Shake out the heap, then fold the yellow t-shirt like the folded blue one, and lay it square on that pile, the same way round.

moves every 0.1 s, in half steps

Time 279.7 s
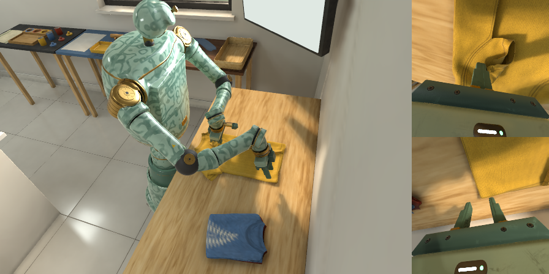C546 R549740424531595489534500594039e467682398 L497752485507598520466521408000e506702546

R500500500 L490502473
L490500473
L489500476
R501500502501500502500 L490500478
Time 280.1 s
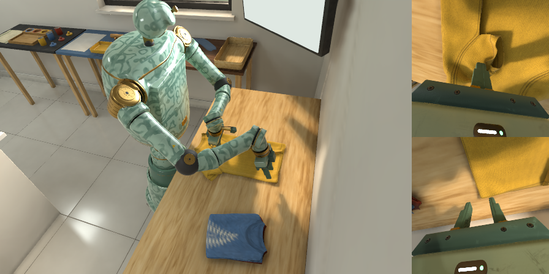C546 R549741424530595489534500594039e467682398 L495752479507598520466521408000e505702540

L492500477
R500500500 L492500477
L491498475e488504474
R500502500 L491498475
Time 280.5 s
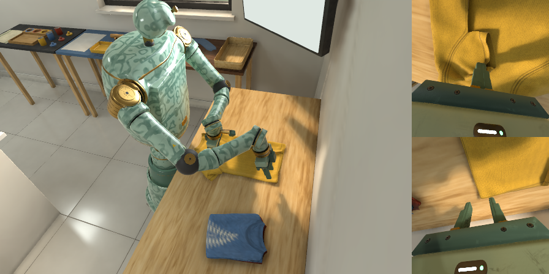C546 R549741424530595489534500594039e468682398 L493752474507598520466521408000e503702535

L489500476
L491500475
R500500500501500502500 L491500475
L488498474500500500510
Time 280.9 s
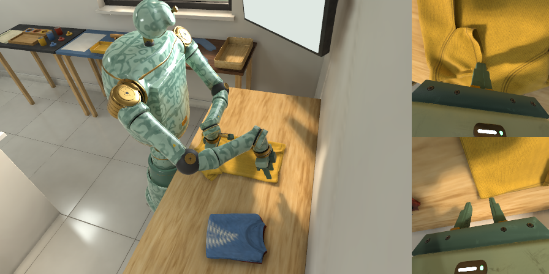C546 R549741424529595490534500594039e468682399 L491752468507598520466521408000e501702529

R500502500 L487494473496500501508
L486486468491500501500
R500502500 L485478467491500504505
R500504500 L482472464489500505510
